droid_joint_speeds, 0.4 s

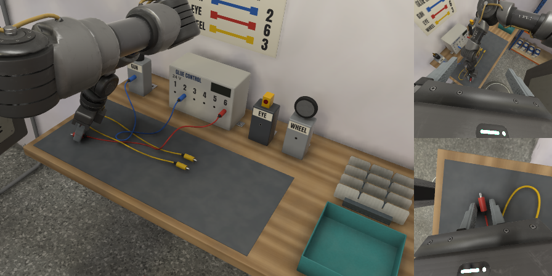R joints 85 11 -125 97 -33 -1 -113, 439 -15 867, -10 37 -92, 96 27 0, 30. L joints 124 27 -62 143 -65 8 -28, 332 4 1368, 30 -69 -66, -95 -30 -12, 110. Torso joints 838. Base. Camera -284 -674 1618, 73 27 -63, 39 -92 6

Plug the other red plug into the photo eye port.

[0.00, 0.00, 0.00, 0.00, 0.00, 0.00, 0.00, 1.00, 0.00, 0.00, 0.00, 0.00, 0.00, 0.00, 0.00, 0.00, 0.000, 0.000, 0.000, 0.000]
